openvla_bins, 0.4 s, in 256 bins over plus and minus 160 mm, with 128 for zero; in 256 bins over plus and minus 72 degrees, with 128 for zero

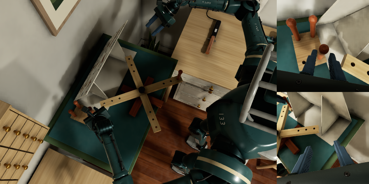R 65 -319 1096, -66 55 51, -44 -83 34, 51. L -226 96 1059, -42 -24 88, 79 -57 22, 28. Base. Camera 1117, -2 -37 -93

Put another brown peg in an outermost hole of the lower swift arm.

128 128 128 128 128 128 117 120 125 146 128 128 128 64 128 128 128
